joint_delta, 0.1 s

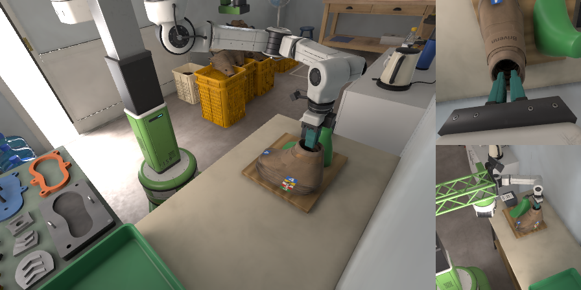R joints -66 77 90 95 -77 -91 -30, 786 127 232, 0 0 -100, 0 100 0, 14. Torso joints 542. Base. Camera 987 -451 701, -58 51 -63, 71 70 -9

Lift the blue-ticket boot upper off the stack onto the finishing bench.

R501489509497513507501538
